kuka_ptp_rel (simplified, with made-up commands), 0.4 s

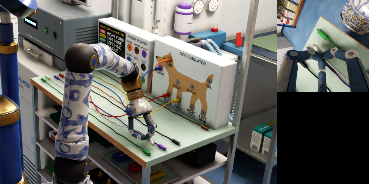R joints -38 4 -13 116 -28 74 -56, 386 30 32, 2 -51 -86, -4 86 -51, 2, tips 0 -8 129, 9 3 132, -9 3 132. Torso joints 369. Base. Camera -536 -1068 842, 57 72 -40, 80 -60 5

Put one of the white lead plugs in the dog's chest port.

PTP_REL {A1 0.16, A2 -0.05, A3 -0.03, A4 -1.28, A5 0.10, A6 1.08, A7 -0.78}
GRIP(0.0)
SET_thumb({thumb_x 0.0, thumb_y 1.1, thumb_z 0.1})
SET_index({index_x -1.2, index_y -1.0, index_z -0.2})
SET_middle({middle_x 1.1, middle_y -1.1, middle_z -0.2})
